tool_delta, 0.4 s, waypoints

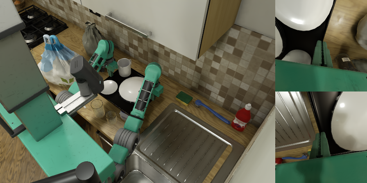R 44 1110 868, 0 100 1, -75 -1 66, 2. L -222 1112 1075, 0 100 0, -75 0 66, 2. Base. Camera 1236, -3 76 64, 100 4 0

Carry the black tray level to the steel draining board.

R506342498501500500498 L506344498500500500498 B500500500
